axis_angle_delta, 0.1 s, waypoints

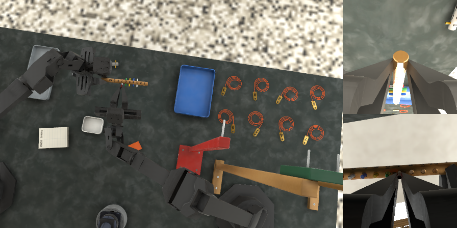R 457 5 111, 99 4 -10, -3 99 11, 3. L 481 62 118, 3 -42 -91, 100 2 2, 13. Camera 247 -185 965, 16 1 -99, 9 -100 0

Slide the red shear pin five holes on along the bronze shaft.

right position: 0.6 0.1 0.0; rotation: -0.41 -0.49 -0.77 0.5; gripper: 0.1
left position: 0.0 0.0 0.0; rotation: 0.08 0.94 0.34 0.4; gripper: 0.9
